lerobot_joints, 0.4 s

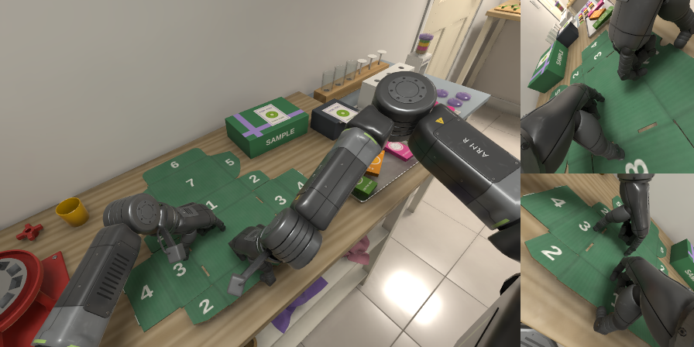R joints 110 13 -107 116 64 -77 103, 409 32 21, -8 -1 -100, 99 9 -8, 33, tips 17 12 110, 16 78 108, 6 43 74, -10 40 66, -22 39 60. L joints 86 33 -80 80 105 -64 -45, 539 75 14, 2 0 -100, -8 100 0, 66, tips 12 9 123, 12 -101 125, 6 -43 74, -10 -40 66, -21 -39 60. Torso joints 229. Base. Camera 167 179 585, 57 -43 -70, -63 -77 -4
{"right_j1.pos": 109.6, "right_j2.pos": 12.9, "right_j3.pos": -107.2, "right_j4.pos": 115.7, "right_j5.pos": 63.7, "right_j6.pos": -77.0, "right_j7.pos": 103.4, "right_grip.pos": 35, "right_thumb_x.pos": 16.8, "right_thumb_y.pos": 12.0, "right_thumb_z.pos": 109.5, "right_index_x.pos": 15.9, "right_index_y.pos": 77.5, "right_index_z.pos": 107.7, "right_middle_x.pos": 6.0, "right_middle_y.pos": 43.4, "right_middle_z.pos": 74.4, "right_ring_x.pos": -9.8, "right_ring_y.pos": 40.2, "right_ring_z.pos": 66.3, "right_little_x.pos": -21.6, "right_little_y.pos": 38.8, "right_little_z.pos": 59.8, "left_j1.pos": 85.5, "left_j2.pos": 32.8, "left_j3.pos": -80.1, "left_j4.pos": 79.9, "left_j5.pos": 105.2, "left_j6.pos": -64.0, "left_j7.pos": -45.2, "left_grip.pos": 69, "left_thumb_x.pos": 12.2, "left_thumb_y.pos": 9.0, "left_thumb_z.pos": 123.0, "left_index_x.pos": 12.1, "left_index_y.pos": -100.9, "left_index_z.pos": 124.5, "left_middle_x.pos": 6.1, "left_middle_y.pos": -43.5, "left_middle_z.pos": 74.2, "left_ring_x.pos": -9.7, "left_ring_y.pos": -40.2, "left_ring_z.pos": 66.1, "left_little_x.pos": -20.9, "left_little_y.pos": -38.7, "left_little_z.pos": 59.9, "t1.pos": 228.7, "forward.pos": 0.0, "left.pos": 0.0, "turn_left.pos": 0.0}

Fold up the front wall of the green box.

{"right_j1.pos": 113.2, "right_j2.pos": 16.6, "right_j3.pos": -103.5, "right_j4.pos": 111.5, "right_j5.pos": 75.6, "right_j6.pos": -74.6, "right_j7.pos": 90.0, "right_grip.pos": 21, "right_thumb_x.pos": 14.7, "right_thumb_y.pos": 23.9, "right_thumb_z.pos": 101.5, "right_index_x.pos": 15.8, "right_index_y.pos": 77.6, "right_index_z.pos": 107.7, "right_middle_x.pos": 6.5, "right_middle_y.pos": 43.4, "right_middle_z.pos": 74.5, "right_ring_x.pos": -9.9, "right_ring_y.pos": 40.3, "right_ring_z.pos": 65.6, "right_little_x.pos": -21.4, "right_little_y.pos": 39.2, "right_little_z.pos": 59.7, "left_j1.pos": 85.0, "left_j2.pos": 32.1, "left_j3.pos": -81.6, "left_j4.pos": 79.6, "left_j5.pos": 104.2, "left_j6.pos": -64.7, "left_j7.pos": -44.7, "left_grip.pos": 54, "left_thumb_x.pos": 18.2, "left_thumb_y.pos": 5.0, "left_thumb_z.pos": 124.0, "left_index_x.pos": 18.2, "left_index_y.pos": -88.1, "left_index_z.pos": 127.7, "left_middle_x.pos": 6.3, "left_middle_y.pos": -43.1, "left_middle_z.pos": 74.5, "left_ring_x.pos": -9.8, "left_ring_y.pos": -40.2, "left_ring_z.pos": 66.1, "left_little_x.pos": -20.5, "left_little_y.pos": -38.5, "left_little_z.pos": 60.4, "t1.pos": 226.4, "forward.pos": -0.2, "left.pos": 0.0, "turn_left.pos": 0.0}
